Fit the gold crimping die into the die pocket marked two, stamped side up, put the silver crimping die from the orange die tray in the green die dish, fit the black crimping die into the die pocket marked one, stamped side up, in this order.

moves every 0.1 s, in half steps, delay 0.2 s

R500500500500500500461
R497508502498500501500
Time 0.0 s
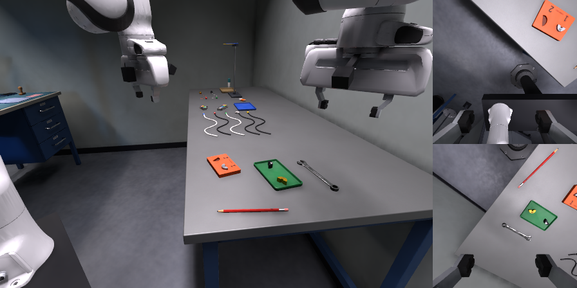C525 R567530353500600500428500569080e519462244 L449533402500600500572500431080e361456324

R491518508496500505500
R481538518490500510500
R473556528485500513500
R463572535482500517500
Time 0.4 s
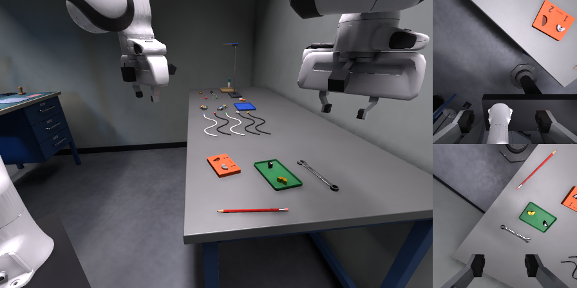C525 R565534355496600496428500569041e521464248 L448533402500600500572500431080e361456324

R460580537480500521500
R461582539480500521500
R463584537480500521500
R461584536480500521500
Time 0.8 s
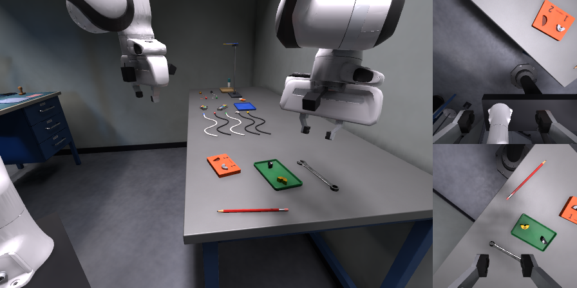C525 R556552364482597481428500569041e526475263 L449533402500600500572500431080e361456324

R461584539479500519500
R466580532482500517500
R475574524487500513500
R486556515493500507500
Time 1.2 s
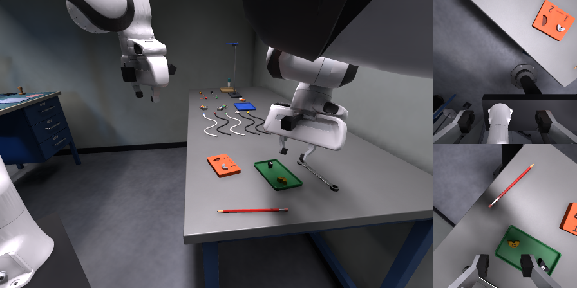C525 R548570371469589467428500569041e530495278 L449533402500600500572500431080e361456324

R490540507496500505500
R497518502
R503508501
hold
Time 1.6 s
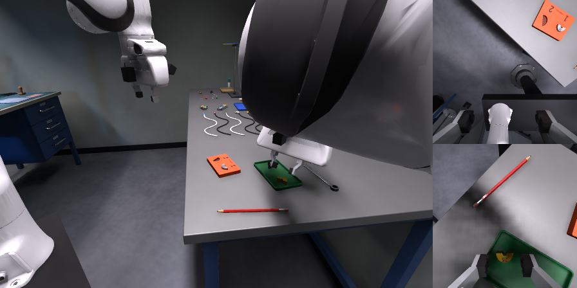C525 R546579373465586463428500569041e531504282 L449533402500600500572500431080e361456324

hold
L500500500
R500506500
R500512500
R500520500
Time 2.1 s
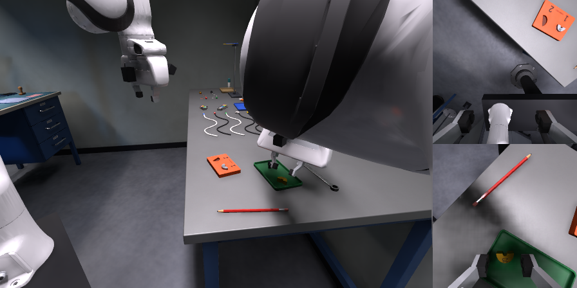C525 R546580373465587464428500569041e531504282 L448533402500600500572500431080e361456324

R500522500
R500522500
R500518500
R498512501
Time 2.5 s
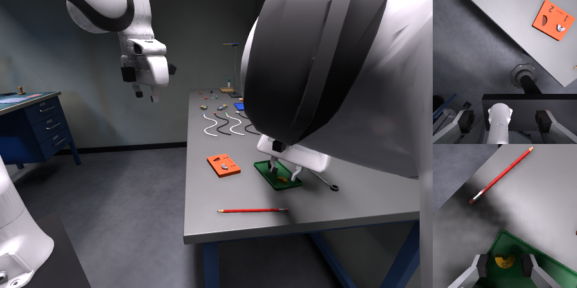C525 R546584373465586464428500569041e532505283 L448533402500600500572500431080e361456324

R500508500
R500504500
hold
R500500500502502499460
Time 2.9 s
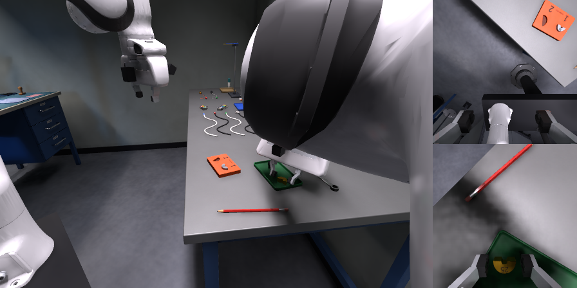C525 R546586374465586464428500569041e532506283 L448533402500600500572500431080e361456324

hold
R500500500500500500500
hold
R500500500
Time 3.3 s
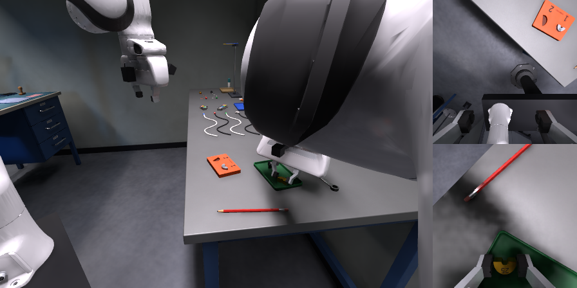C525 R546586373465587464428500570029e532505283 L448533402500600500572500431080e361456324

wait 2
R500490500
R498476501500502500500
R490462510500510500500
R475456520500520500500
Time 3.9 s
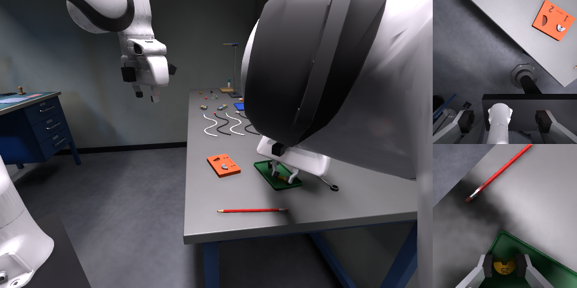C525 R546584374465587465429500570028e532504282 L448533402500600500572500431080e361456324

R454464531500536500500
R437474543500552500500
R429486553500560500500
R424496556501564502500
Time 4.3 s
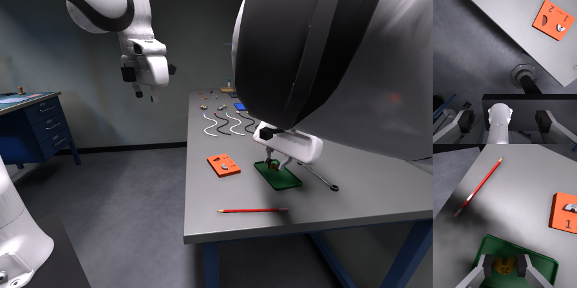C525 R536576380457587475451501587028e529500281 L448533402500600500572500431080e361456324

R421500558503566501500
R421500558503568501500
R421500558503568501500
R424502556502568499500
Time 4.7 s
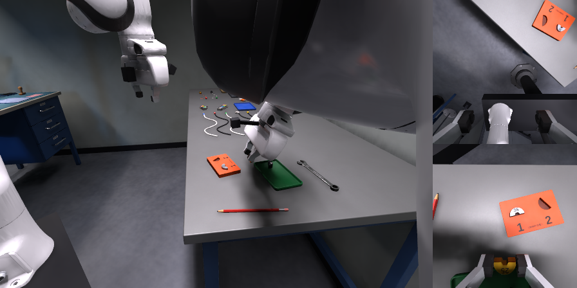C525 R519575393450587499500501600028e523495281 L448533402500600500572500431080e361456324

R428502554502564499500
R431504552503560498500
R446516541503548498500
R460526530502534499500
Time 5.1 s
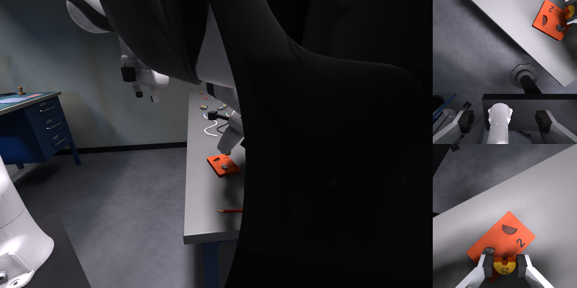C525 R503576405456587524549501587028e513492281 L449533402500600500572500431080e361456324

R481526515502520499500
R493518504
R501508502
hold
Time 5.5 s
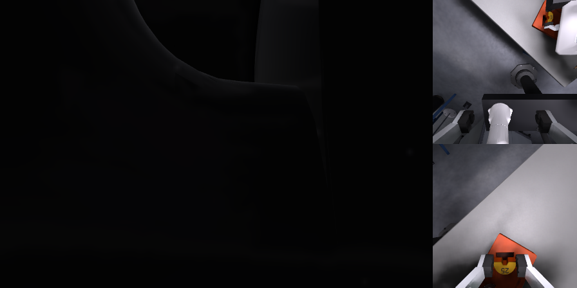C525 R497580409462587532563499578028e508495283 L448533402500600500572500431080e361456324

R500502500
hold
hold
R499502498
R501506497
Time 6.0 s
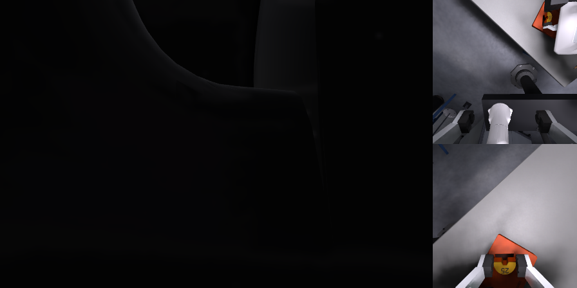C525 R497581409461587532562499578028e508495283 L448533402500600500572500431080e361456324

R500510500
R500512500
R500510500
R500506500
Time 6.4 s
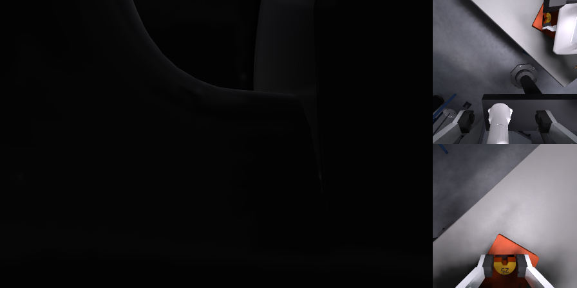C525 R497583409461587531562500578028e508496284 L448533402500600500572500431080e361456324

R500506500
R500506500
R500506500
R500506500
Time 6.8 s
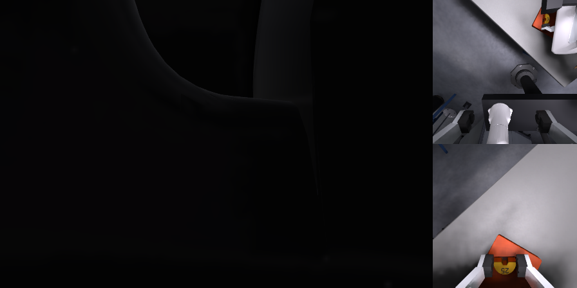C525 R497585409462587532562499578028e508497284 L448533402500600500572500431080e361456324

R500506500
R500506500
hold
R500504500
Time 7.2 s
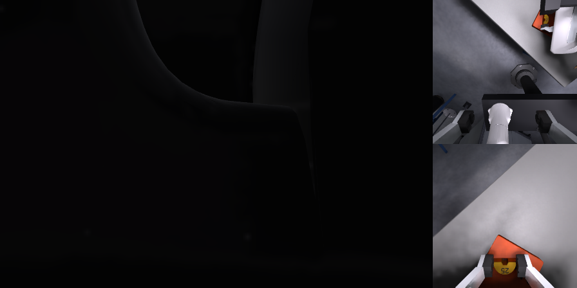C525 R497586409461587531562499578028e509497284 L448533402500600500572500431080e361456324

hold
hold
R500504500499500498513
hold
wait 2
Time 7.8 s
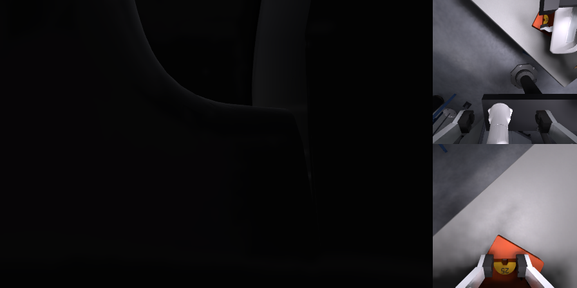C525 R497586409462587531563499578028e508497285 L448533402500600500572500431080e361456324

R500500500
hold
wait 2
R500490500
R500480500
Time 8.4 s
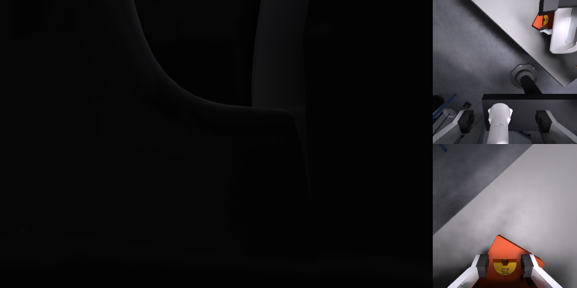C525 R497586409462587531562499578041e508498285 L448533402500600500572500431080e361456324

R502468496501490502500
R507464488498478501500
R514466478498460501500
R516474470500440500500
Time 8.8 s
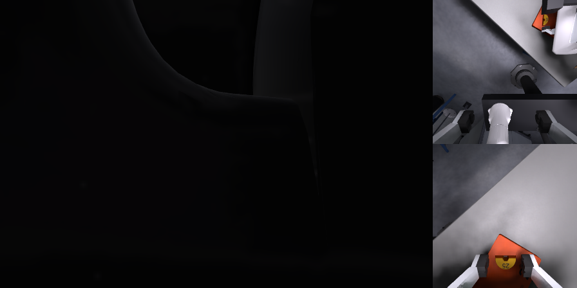C525 R497581408460587529558500581041e510495283 L448533402500600500572500431080e361456324

R523490463500426500500
R524498460498420501500
R524506460497424502500
R521510464497432502500
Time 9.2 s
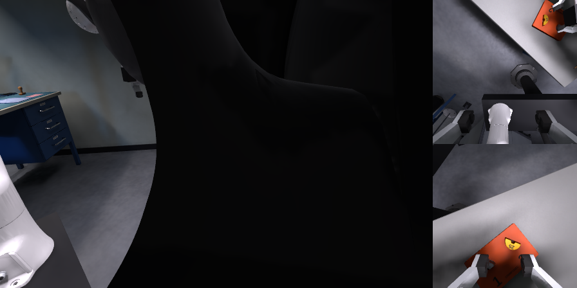C525 R501577401452587507513499599041e516498284 L448533402500600500572500431080e361456324

R517510472498448501500
R510508483498466501500
R506504491498484501500
hold
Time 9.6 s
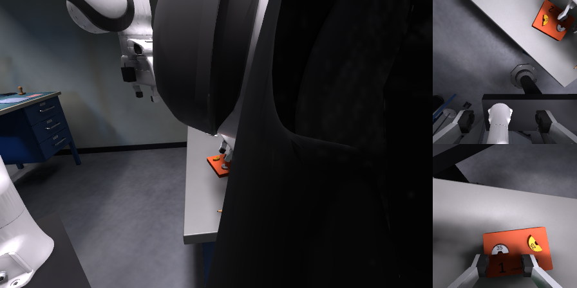C525 R505578394453587484467499594041e519505287 L448533402500600500572500431080e361456324

hold
hold
R500508500
R500514500
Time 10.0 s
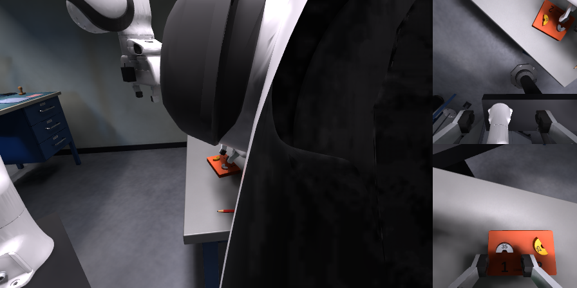C525 R506579394453587482463500593041e519506287 L448533402500600500572500431080e361456324

R500522500
R500524500
R499522498
R500518500
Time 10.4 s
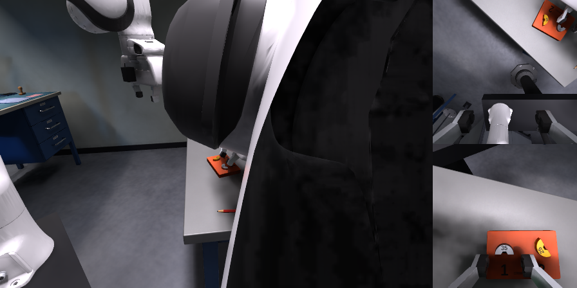C525 R506583394453586481463500593041e519508288 L448533402500600500572500431080e361456324

R500514500
R500510500
hold
hold
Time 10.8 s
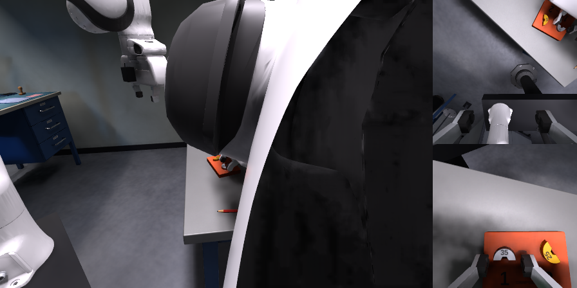C525 R506586393453586481463500593041e519509288 L448533402500600500572500431080e361456324

R500500500500500500460
hold
hold
hold
hold
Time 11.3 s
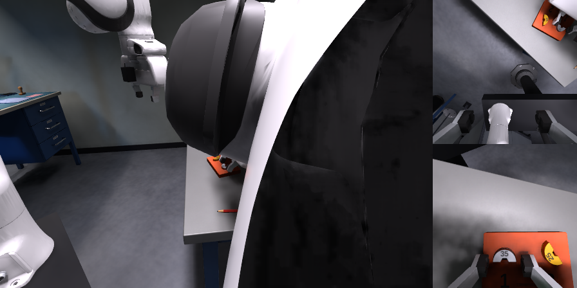C525 R506586393453586481463500593029e519509288 L448533402500600500572500431080e361456324

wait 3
R502492499
R502482499
R503468501
R507464500
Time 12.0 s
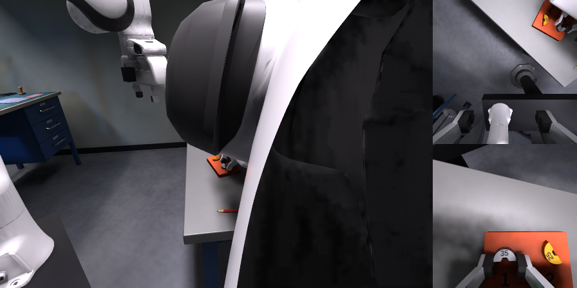C525 R506585393453586482463500593029e519508288 L448533402500600500572500431080e361456324

R525466495
R546476486
R567488481
R579496478
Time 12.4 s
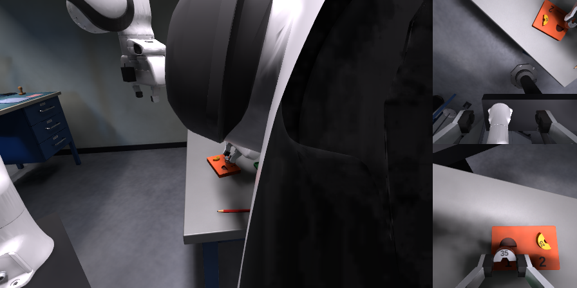C525 R511578392454587482463500593029e521504286 L448533402500600500572500431080e361456324

R585500476
R585500476
R584500477
R579506478
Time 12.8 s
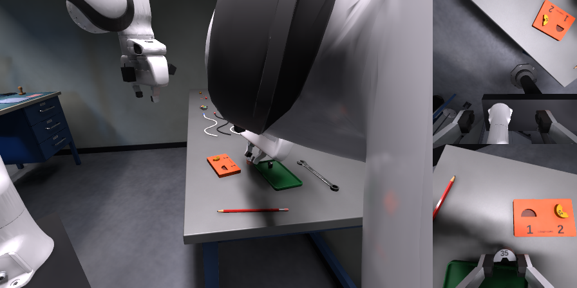C525 R530577387453586482463500593029e528503283 L448533402500600500572500431080e361456324

R565516482
R546522486
R522522493
R506516498
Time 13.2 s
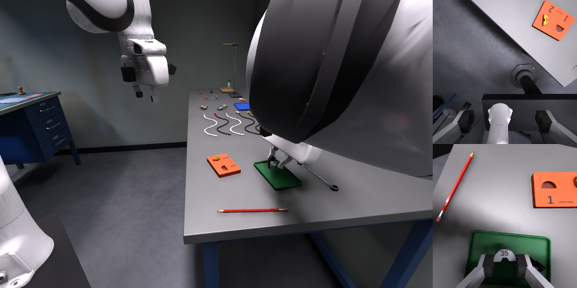C525 R544580383453586481463500593029e533505282 L449533402500600500572500431080e361456324

R500510500
hold
hold
hold
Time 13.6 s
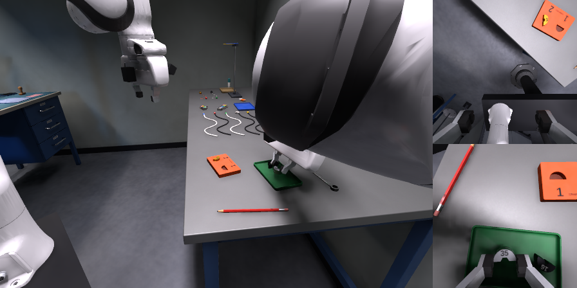C525 R545583383453586481463500593029e534506282 L449533402500600500572500431080e361456324

R500506500
R500512500
R500516500
R500516500
R500512500
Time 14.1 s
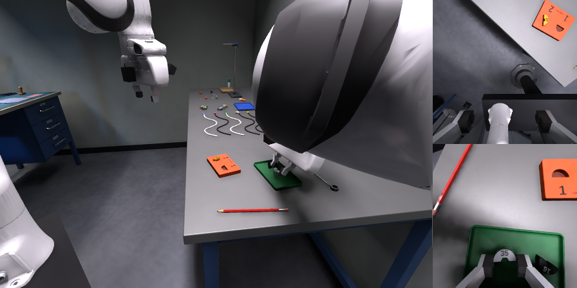C525 R545585382453586481463500593029e534507283 L448533402500600500572500431080e361456324

R500508500
hold
R500502500
hold
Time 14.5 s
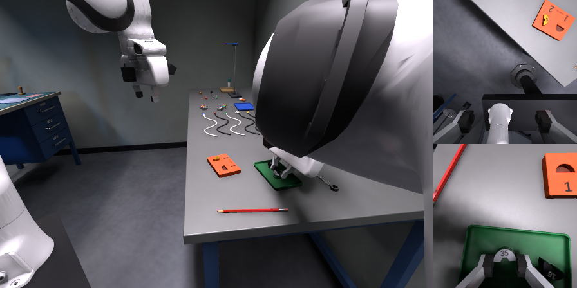C525 R545587382453586481463500593029e534508283 L448533402500600500572500431080e361456324

hold
R500502500500500500513
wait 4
R500500500
hold
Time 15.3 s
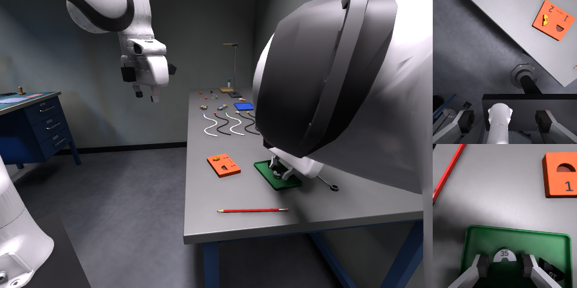C525 R545587382453586481463500593042e534508283 L448533402500600500572500431080e361456324

hold
hold
R500492500 L500500500500500500461
R500482500
R500466500
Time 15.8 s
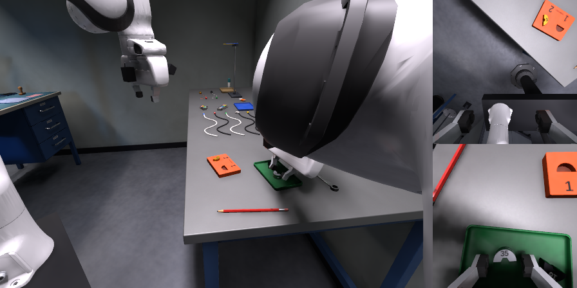C525 R545587382453586481463500593042e534508283 L448533402500600500572500431080e361456324

R503454498 L502500499
R507438493 L512504499498492501500
R510428483 L523510499497484502500
R514416478 L542516498493472504500
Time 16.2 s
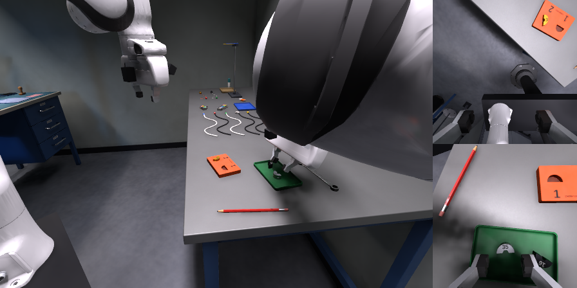C525 R546576382453587482463500593042e534503281 L450533402500600500574500433076e362455324

R518412473 L558522497492460506500
R521408471 L574532496490452507500
R522408468 L584536496489446505500
R519408470 L590540494488442503500
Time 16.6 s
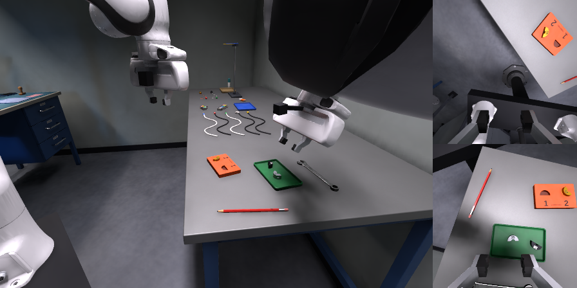C525 R551554375453587482464500593042e534493275 L464539401496600492593500462041e373454333

R521416471 L590544494487442502500
R522426468498498501500 L590546494486442500500
R522438468 L592546496486440497500
R520452469 L592548496485440496500
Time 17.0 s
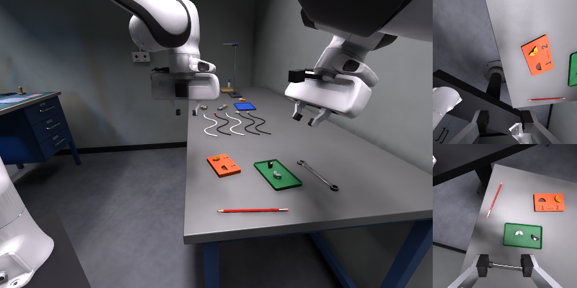C525 R555536368453587481463500593042e534486270 L485549400501598480600501508041e389456346

R520466469 L593546495486442493500
R520482469 L593546495487442492500
R520492469 L592546496489442491500
R520498469 L592546496489440488500
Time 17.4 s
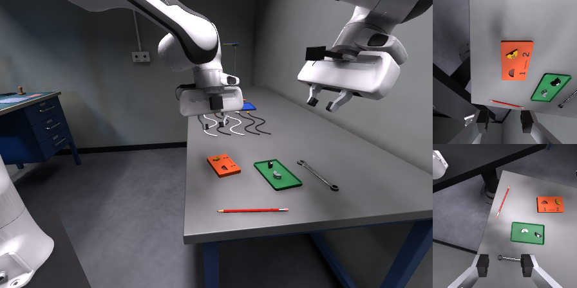C525 R560530361453586481463500593042e534481265 L506559399515595473585501553041e402461357

R521500471 L593546498491440487500
R520500472 L593544498493442486500
R518500476 L591544499493442486500
R510500483 L584540499495444486500
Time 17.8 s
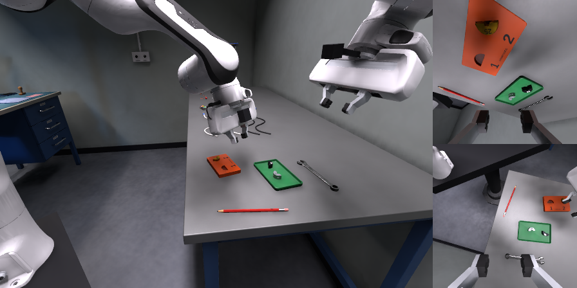C525 R564530356453586481463500593042e535478261 L524568399532592477557501582041e414469362

R505498489 L577538499497450485500
R504500495 L562530499498462487500e548534485
L543524500502472492500e542528476
L524514500504484495500e524516482
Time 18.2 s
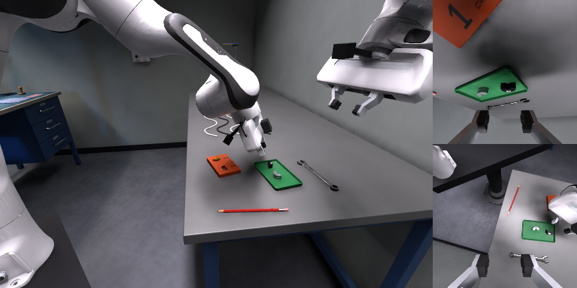C525 R566530353453586481463500593042e535476259 L540577398546588488522502597041e426477362

L508510502e512508489
Le504502495
hold
hold
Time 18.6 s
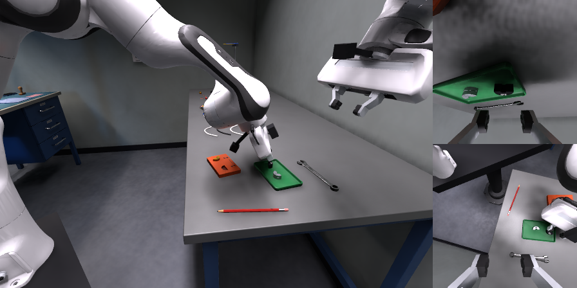C525 R566530353453586481463500593042e535476260 L544579399549587492515500599041e429480359

L500500500
hold
L500506500
L500512500499500498500e507506496
L499518498e511508495
L501522497e511510498
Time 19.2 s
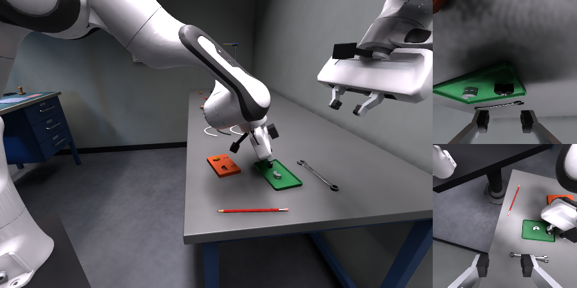C525 R566530353453586481463500593042e535476260 L544580398549587492516500599041e430480359

L500522500
L502518499
R499500498 L502510499
L500510500
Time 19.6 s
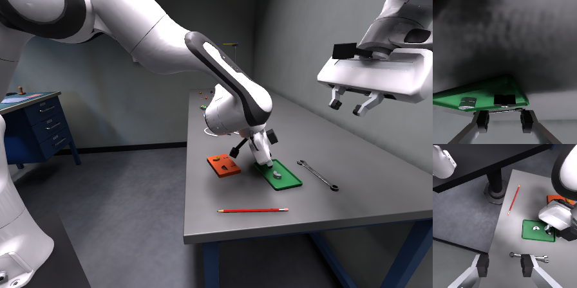C525 R566530353453586481463500593042e535476260 L544585398550586492516500599041e432483359

hold
hold
hold
L500498500500500500460
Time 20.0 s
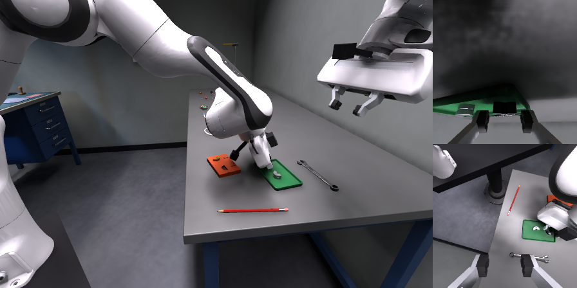C525 R566530353453586481463500593042e534476259 L544586398550586492516500599041e432483359

L500500500
hold
hold
hold
hold
